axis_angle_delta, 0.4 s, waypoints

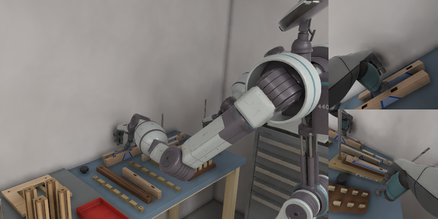R 520 -132 135, 3 0 -100, 96 -27 3, 7, tips 22 39 153, 23 78 155, 9 54 93. L 898 155 66, 26 0 -97, -97 2 -26, 30, tips 21 -33 153, 30 -84 154, 6 -83 154. Base. Camera -467 1262 894, 65 -68 -33, -72 -70 3

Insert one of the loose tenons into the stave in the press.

right position: -0.4 15.8 -5.7; rotation: 0.01 -0.90 0.43 4.5; gripper: 0.7; thumb: 0.0 0.0 0.0; index: 0.0 0.0 0.0; middle: 0.0 0.0 0.0
left position: 0.0 0.0 0.1; rotation: -0.84 -0.38 -0.39 0.1; gripper: 3.1; thumb: -0.1 0.1 0.0; index: 0.0 0.0 0.0; middle: 0.0 0.0 0.0
base: 0.0 0.0 0.0
